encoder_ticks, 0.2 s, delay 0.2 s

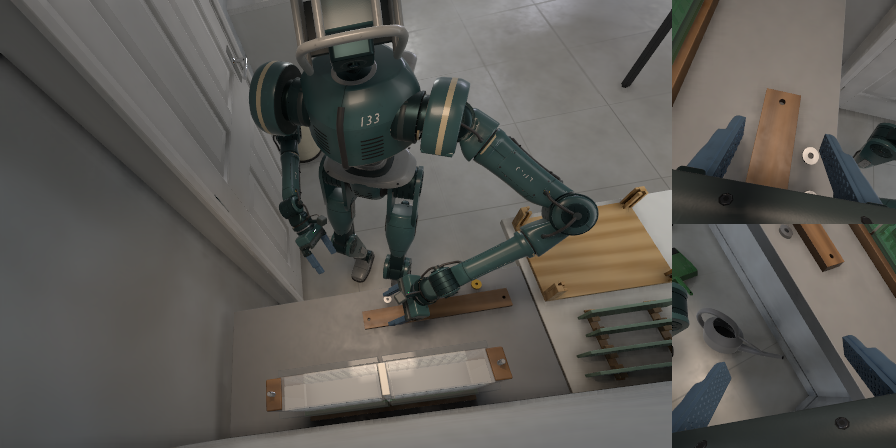R joints -27 18 -18 122 -145 51 -90, 292 -73 46, 42 60 -68, 83 5 56, 110. L joints 49 65 -86 112 -107 28 -21, 397 173 93, 28 -58 -77, -90 -44 0, 74. Torso joints 485. Base. Camera 638 257 1076, -40 -29 -87, -33 93 -16
1736,2254,1843,3432,402,2624,1020,110,2601,2784,1066,3326,836,2363,1812,74,485,0,0,2048

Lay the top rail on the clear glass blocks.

1735,2254,1843,3433,402,2624,1020,110,2601,2784,1066,3326,835,2363,1813,73,485,-32,65,2046
